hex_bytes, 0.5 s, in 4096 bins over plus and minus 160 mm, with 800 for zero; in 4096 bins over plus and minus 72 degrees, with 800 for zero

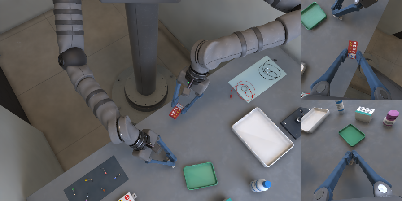R 73 895 148, 69 67 -28, -38 0 -93, 1. L 107 834 342, -24 92 -31, -79 0 61, 28. Camera 1714, 0 92 40, 100 1 0

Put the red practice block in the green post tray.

90A7F470789B7FF775FCA800800800800800800FCE
